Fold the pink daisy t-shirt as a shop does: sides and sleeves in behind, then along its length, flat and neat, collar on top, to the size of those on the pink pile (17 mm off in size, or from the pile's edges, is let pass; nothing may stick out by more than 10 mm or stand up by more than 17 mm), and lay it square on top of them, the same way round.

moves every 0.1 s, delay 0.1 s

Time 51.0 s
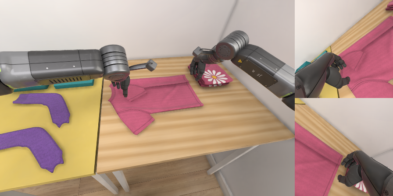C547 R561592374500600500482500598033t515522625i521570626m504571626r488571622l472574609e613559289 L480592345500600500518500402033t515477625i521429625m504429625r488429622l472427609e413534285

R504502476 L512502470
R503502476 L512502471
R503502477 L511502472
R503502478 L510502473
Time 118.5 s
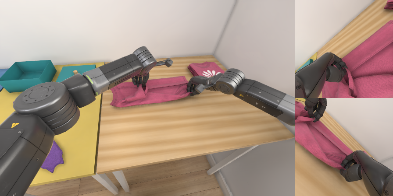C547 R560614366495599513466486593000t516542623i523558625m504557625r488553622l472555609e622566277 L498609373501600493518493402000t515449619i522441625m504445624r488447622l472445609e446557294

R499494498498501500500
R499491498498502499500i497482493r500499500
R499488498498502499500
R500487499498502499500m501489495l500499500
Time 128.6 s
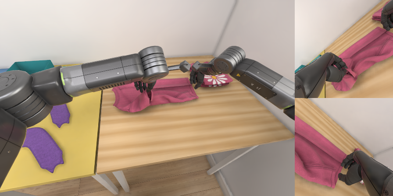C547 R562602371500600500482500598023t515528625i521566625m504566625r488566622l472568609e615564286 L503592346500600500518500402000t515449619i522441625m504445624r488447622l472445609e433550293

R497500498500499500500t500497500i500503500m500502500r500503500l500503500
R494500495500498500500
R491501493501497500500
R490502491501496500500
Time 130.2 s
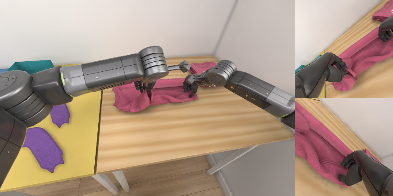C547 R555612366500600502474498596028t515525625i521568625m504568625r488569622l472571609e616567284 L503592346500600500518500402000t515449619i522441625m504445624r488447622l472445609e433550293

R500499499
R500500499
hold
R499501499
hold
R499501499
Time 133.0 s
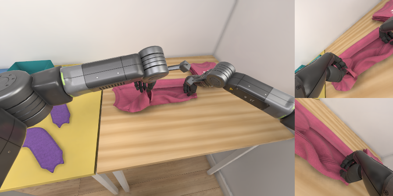C547 R555614366500600502474498596006t516539622i521560625m504562624r488559622l473561609e616568284 L503592346500600500518500402000t515449619i522441625m504445624r488447622l472445609e433550293

Rt500493502i500503501m500502501r500503500l500504500
Rt500492502i500503501r500506500l500506500
Rt499495502i500501501m500500501r500503500l500503500
Rt499496501r500501500
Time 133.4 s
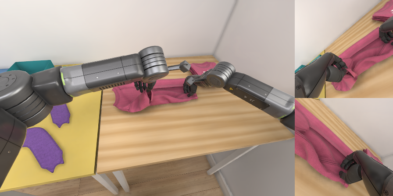C547 R555613366500600502474498596013t515534623i521562625m504562625r487563622l472565609e616568284 L503592346500600500518500402000t515449619i522441625m504445624r488447622l472445609e433550293

Rt500499501i500498500r500497500l500497500
Rt500503499i500497499r500494500l500493500
Rt501513496i500493498m500497499
Rt502521492i499489496m500494498r500496500
R500500498t502520492i499489496m500494498
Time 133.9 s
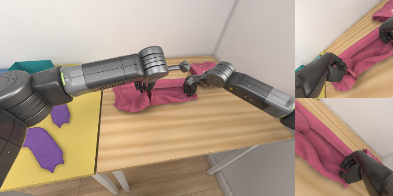C547 R555613366500600502474498596007t515538623i521559625m504561625r487558622l472560609e616568284 L503592346500600500518500402000t515449619i522441625m504445624r488447622l472445609e433550293

Rt503523489i499486494m501493497l500499500
Rt504524488i499485494r500499500
R499500499t504525488i499484494m500492497l500499500
Rt504525487i499483493m500492497r500498500l500499500
Ri500482493m500491497l500498500
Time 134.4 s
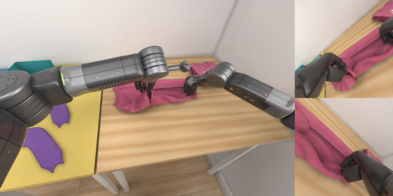C547 R555613366500600502473498596001t515543622i520559625m504559624r487556622l472558609e616568284 L503592346500600500518500402000t515449619i522441625m504445624r488447622l472445609e433550293

R500501499t504525487i500481493r500498500l500498500
Rm501491496
Rt504526486m501490496r500498500l500499500
Rt504527486i500481492l500499500
hold
Rt504527486
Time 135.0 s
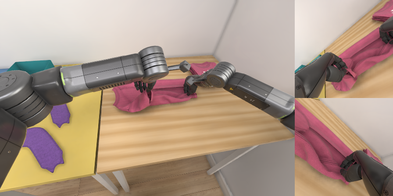C547 R555613366500600502474498596000t516543622i522558625m505558625r487553622l472555609e616568284 L503592346500600500518500402000t515449619i522441625m504445624r488447622l472445609e433550293

Rl500499500
Rr500499499
R499498499m500490496
R500497499
R500496499499501500500
R501493498499502500500t503528485
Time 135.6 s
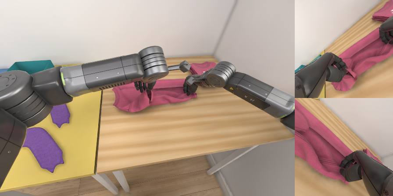C547 R555613366500600502474498596000t517543622i524558625m504558625r487553621l472554609e616568284 L503592346500600500518500402000t515449619i522441625m504445624r488447622l472445609e433550293

R501491498
R502489499499501500500r500499500
R502490499499501500500m500489495
R501491500499502499500i495481492
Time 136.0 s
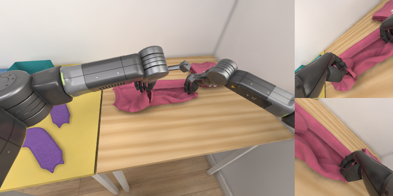C547 R556611366500600500475500597000t517543622i524558625m504558626r487552621l472554609e616567284 L503592346500600500518500402000t515449619i522441625m504445624r488447622l472445609e433550293

R500494499
hold
R500498499i501479491
Rt505527486
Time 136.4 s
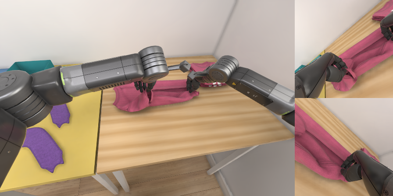C547 R557609366500600499477501597000t514544622i518559626m503558625r487552621l472554609e616566284 L503592346500600500518500402000t515449619i522441625m504445624r488447622l472445609e433550293

hold
Rt504527486l500499500
Ri498479491r500499500
R499498499m501489495
R501496497
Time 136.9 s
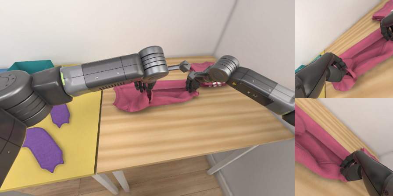C547 R557609366500600499477501597000t516545622i521559626m503558626r487551621l472553609e616566284 L503592346500600500518500402000t515449619i522441625m504445624r488447622l472445609e433550293

R502494496500501500500i500478491 L500498497
R504492495501502500500 L500498496
R505491494501503500500 L500498495501500499500
R507491492500503500500t502527485m501489495r500499500l501499500 L500499495
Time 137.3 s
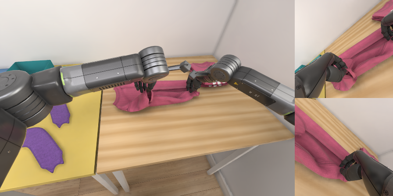C547 R558607365500600500478500598000t518545622i526557626m504557626r487551621l472553609e617565284 L503592346500600500518500402000t515449619i522441625m504445624r488447622l472445609e433550293

R506491491500502500500 L500499494
R506492490500502500500i493482492 L500499494
R506494490501501500500t503527485 L500499494501500500500
R506496489 L500499494
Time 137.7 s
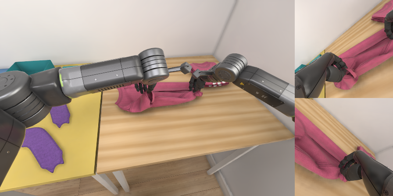C547 R560604362500600500481500598000t517546622i528555625m504557626r487550621l473552609e619564281 L504592344500600501518501402000t515449619i522441625m504445624r488447622l472445609e432550293

R506497488502500501500i491486494 L500499493
R505497488502500501500 L500499494501500500500
R505498487503500501500i492484493 L500499494
R504498488503500500500 L500499495
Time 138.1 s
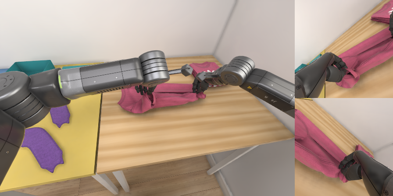C547 R563603358499600502482498598000t515548621i525555626m504557626r487550621l473552609e623562276 L504592342500600502518502402000t515449619i522441625m504445624r488447622l472445609e432550293

R504498489503500500500i494482491 L500499495
R503498490502500500500i493482492 L500499496501500500500
R502498492502500501500 L500499496
R501498495i497481491
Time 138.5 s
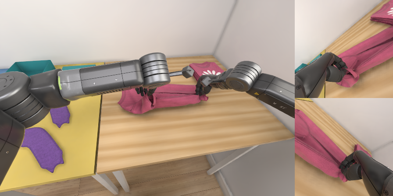C547 R565603354499600506482494598000t514548621i523555626m503558626r487550621l473552609e626561272 L504592341500600503518503402000t515449619i522441625m504445624r488447622l472445609e432550293

L499499498
hold
Rm501487494
hold
hold
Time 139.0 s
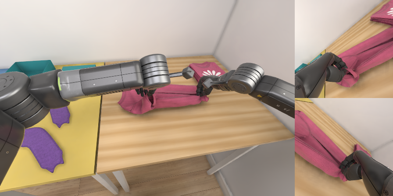C547 R565603353498600507482493598000t514548621i523555626m503558626r487550621l473552609e627561270 L504592340500600503518503402000t515449619i522441625m504445624r488447622l472445609e432550293

R499499497 L500500496
R499500496 L500501493501500500500
R499501494 L500503491
R500501494 L500503490501500501500
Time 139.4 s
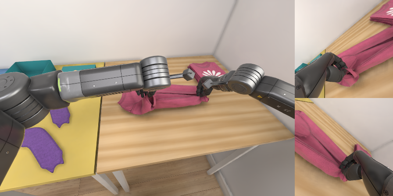C547 R565603353498600507482493598000t513548621i523556626m502558626r487550621l473552609e627561270 L504592339500600504518504402000t515449619i522441625m504445624r488447622l472445609e431551293

R499501493 L500504489501500501500
R499501493 L500504489
R498501492 L500506488502500500500
R498501492501500499500 L500506487
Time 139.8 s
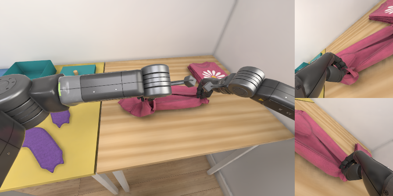C547 R565604350498600507482493598000t513548621i523556626m502558626r487550621l473552609e628560269 L505594335499600505518505402000t515449619i522441625m504445624r488447622l472445609e431552293

R498502491 L501507486
R498502491 L501507486501500501500e502501500
R499503491 L501508485502500501500
R498503491 L501507485
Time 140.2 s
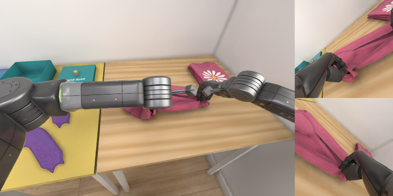C547 R564606348499600508482492598000t513548621i523556626m502558626r487550621l473552609e629560267 L505598330498600507518507402000t515449620i522441625m504445624r488447622l472445609e431554293

R498503491 L500508485502500500500
R498502491 L500508486
R498502491 L499508487502500500500
R498503491 L500508487
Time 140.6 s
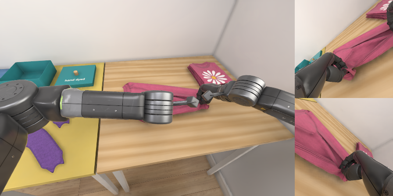C547 R564607345499600508482492598000t513548621i523556626m502558626r487550621l473552609e629560266 L506601325498600509518510402000t515449620i522441625m504445624r488447622l472445609e431555293

R497503492 L500508487501500501500
R497503492 L500509487501500501500
R498502492 L500508488502500500500
R498502493 L500507490
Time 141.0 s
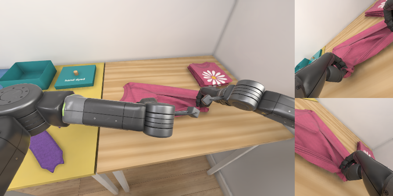C547 R563609342499600508482492598000t513548621i523556626m502558626r487550621l473552609e630559264 L506605321497599511517512402000t515449620i522441625m504445624r488447622l472445609e432558293

R498501493 L500506490501500500500
R498502494 L500506491e503501501
R498501495 L499506492501500500500
R498501496t506524487m502488494 L499505494501500500500t504481489
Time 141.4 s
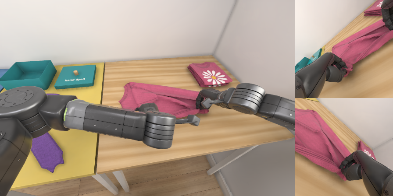C547 R563610339499600508482492598000t513548621i523556626m502558626r487550621l473552609e630559263 L506608318498599513518513402000t515449620i522441625m504445624r488447622l472445609e432559293

R498500497t504515492i497487494m502492496r500503500l499502500 L499502496t503489494i498515494m500503498r500498500l500498500
Rt503498500i498497498m502498498r500508500l500505500 Lt501506501i499505498m500498500r500494500l500494500
Rt502485503i498505499m502503499r501508500l500508500 L500499498t500518505i499499500m500494502r500492500l500493500
Rt503483504i499506500m502503499r500509500l500510500 Lt501520505i500498500m500493502r500493500l500493500
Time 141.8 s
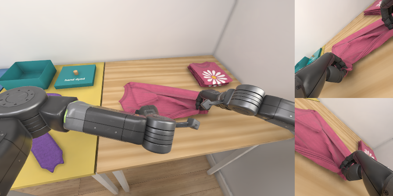C547 R562610339499600508482492598000t513546621i522557625m503560626r487555621l472555609e630559263 L506609316498599513518514403000t515451620i521441625m504444624r488443621l472441609e432560293

Rt502485503i499506500m501502499l500506500 Lt501518504i500497500m500494501
Rt500494501l500504500 Lt500506501m500498500
Rt500499500i500501500
Rt500499499i500502500m500503500r500503500l500504500 Lt500501500i500497500m500498500r500497500l501497500
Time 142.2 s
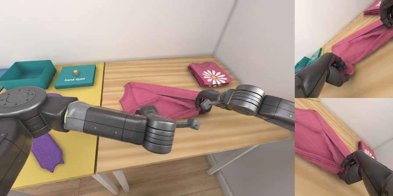C547 R562610339499600508482492598017t515530625i520563625m504562625r487562621l473563609e630559263 L506609316498599513518514403017t515470625i521438625m504438625r488438622l472436609e433560293

Rt500494500i500506500m500507500r500507500l500508500 Lt500506500i500493500m500493500r500492500l501493500
Lr500493500
Ll500496500
hold
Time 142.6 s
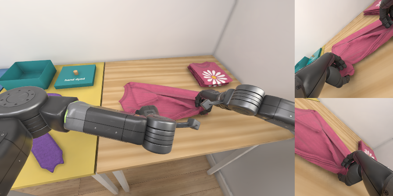C547 R562610339499600508482492598027t515526624i521568625m504568625r487568621l472571609e630559263 L506609316498599513518514403028t515475625i521432625m504432625r488431622l473429609e433560293

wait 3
R500495499t500498500i500502500m500502500r500503500l500502500 L499492497t500502500i500498500m500498500r500498500l500498500
R500491499499501500500 L499485496499500500500
R499488499 L499480495498500500500
R499488498499500500500 L498481496497500500500e500482501
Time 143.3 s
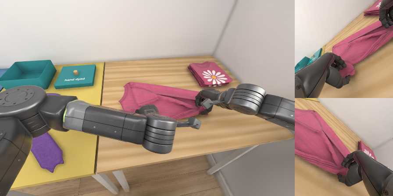C547 R563609339499600507482492598032t515523624i521570625m504570625r487571621l472573609e630559263 L506606316498599513518513402032t515477624i521430625m504429625r488429622l473427609e432559293

R499488498 L497482499e498475501
R500486499499500500500 L494482503498500499500e495477500
R499486499 L491483508498500499500e491485498
R499486500499500500500 L487482514498500499500
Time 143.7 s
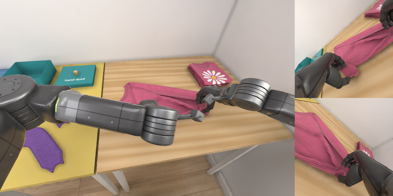C547 R562605338499600506482494598033t515523624i521570625m504571625r487572621l472573609e630558263 L505600315498599510518510402033t515477624i521429625m504429625r488429622l473427609e431551293

R499486500499500500500 L483482520498500500500
R500486501498500499500 L480484524498500500500
R500485503 L479485529498500500500
R500484507498500499500 L477487533498500499500
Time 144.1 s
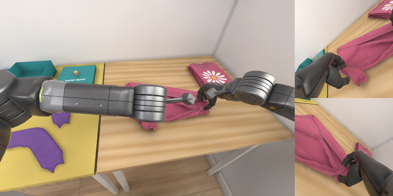C547 R562600339499600504483496598033t515523624i521570625m504571625r487572621l472573609e630557265 L499594323498600507518507402033t515477624i521429625m504429625r488429622l473427609e425548292

R500485510498500500500 L476490534
R499485513498500500500 L477493533499500499500
R500487515498500500500 L479495531499500500500e491497497
R501489515498500499500 L481497529499500500500e494502498
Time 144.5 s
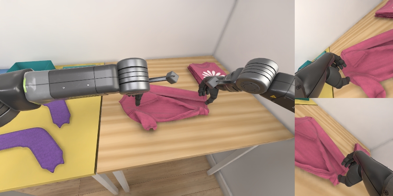C547 R563595343499600502482498598033t515523624i521570625m504571625r487572621l472573609e628558268 L491590336499600504518504402033t515477624i521429625m504429625r488429622l473427609e418547290

R501493515 L483498529499500500500e496505499
R501495514 L483500528e499506500
R500497513 L483500528e499503500
R501498513 L483500528500499499500e500502500
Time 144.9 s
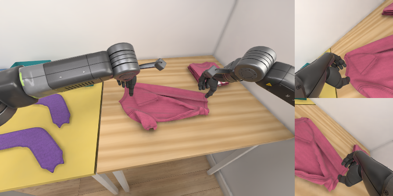C547 R563592349500600499482501598033t515523624i521570625m504571625r487572621l472573609e626559273 L484589347499600502518502402033t515477624i521429625m504429625r488429622l473427609e416548289

R500499513 L484501527499499499500e502502501
R500500513 L485501526
R501500512 L487501524
R501500512 L488501523
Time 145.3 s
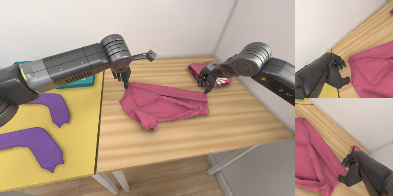C547 R564592354500600499482501598033t515523624i521570625m504571625r487572621l472573609e624560276 L478590358500600500518500402033t515477624i521429625m504429625r488429622l473427609e416548289

R501499511 L489501521500500500500
R500500510 L490502520
R500500509 L491502517
R500501507 L492502514
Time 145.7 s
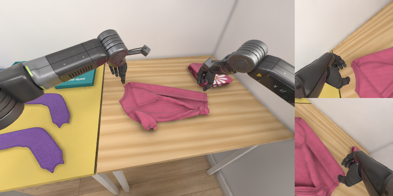C547 R564592359500600500482500598033t515523624i521570625m504571625r487572621l472573609e622561279 L474591367500600500518500402033t515477624i521429625m504429625r488429622l473427609e419549289

R500500504 L495500509
hold
hold
hold
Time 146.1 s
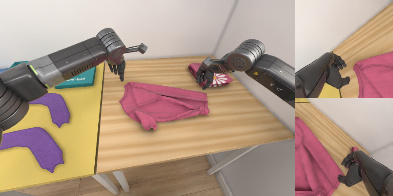C547 R565593361500600500482500598033t515523624i521570625m504571625r487572621l472573609e621561280 L472592371500600500518500402033t515477624i521429625m504429625r488429622l473427609e420550290

hold
R502499502499503500500t500503500i500498500m500498500r500498500l500497500 L502500502500503500500t500497500i500502500m500502500r500503500l500503500
R504499504498507500500t500505499i500499500m500499500r500497500 L505501506499505500500t500495499i500501500m500501500
R506500506497510500500t501514497i500494499m500497499 L508502509498507500500t501485497i500506499m500503499
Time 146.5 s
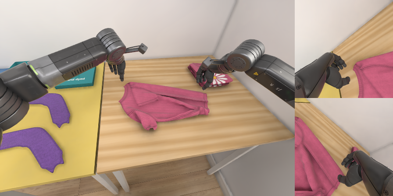C547 R565593361500600499483501599032t515523624i521570625m504570625r487571621l472573609e621561280 L472592372500600500517500402032t515477624i521430625m504429625r488429622l473427609e421550290

R507501506497510500500t500501500i501500500m499500500 L509503511498508500500t500498500i499500500m500501500
R508503507496511500500t501507498i500496499m500498499 L510504511498509500500t501492498i500505499m500503499
R507504507496511500500t499494502i500501501m500500501 L510506511498509499500t499507502i500499501m500501501
R507506507497512500500t500495501 L511508511498508499500
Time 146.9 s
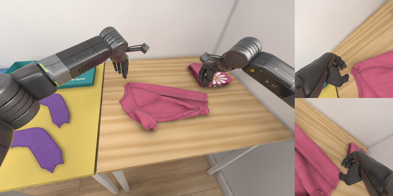C547 R568594364500600495497505600022t515531623i521567625m504568625r487569621l472570609e619562282 L476593376499600497507497400021t515468623i521433625m504432625r488432622l473430609e426551292

R507508507497511499500m500500501 L510511511499508500500
R507511506497510500500 L509512510499507500500
R507512505497508500500t500499500 L507513508499507500500
R505513504498506500500 L506514506499505500500
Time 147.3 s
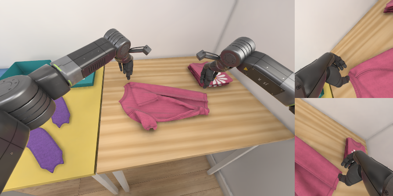C547 R571598367498599490512510599027t515526624i521568626m504568625r487569621l472570609e616563285 L480598380499600494496494400026t514474625i521432626m504432626r488432622l473430609e434553293

R504513503499504500500 L505514505500504500500
R502514502500503500500 L503514503500502500500
R502514501 L502514501
R501515500 L501515500
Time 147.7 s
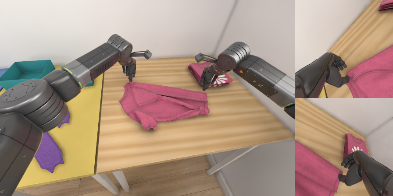C547 R573603368497599488518512598027t515526624i521568626m504568625r487569621l472570609e615564286 L482604383499600493490493401027t514474625i521432626m504432626r488432622l473430609e440556293

R501515500 L501515500
R500516499 L500514499
R500513499 L499512498
R499508499 L499507498
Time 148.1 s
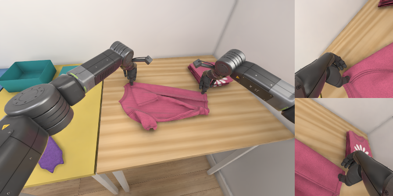C547 R573610369497599488519512598027t515526624i521568626m504568625r487569621l472570609e615566285 L483610383499600493490493401027t514474625i521432626m504432626r488432622l473430609e441559293

hold
hold
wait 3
R500499499 L499500499
R500501499r501500500 L499501499
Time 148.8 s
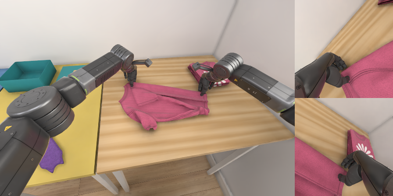C547 R573612369497599488519512598027t515526624i521568626m504568625r487569621l472570609e615567285 L483612383499600493490493401027t514474625i521432626m504432626r488432622l473430609e441560293

R500502499 L499502498
R499503498 L499502498
L499502498
R499501499r500500501 L499502499
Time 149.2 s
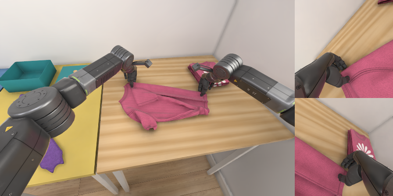C547 R573613369498599489519512598027t515526624i521568626m504568625r488568621l472570609e615567285 L483613383499600493490493401027t514474625i521432626m504432626r488432622l473430609e442561293

hold
R500501499 L499502498
Lt501500499
R499502498r500500499
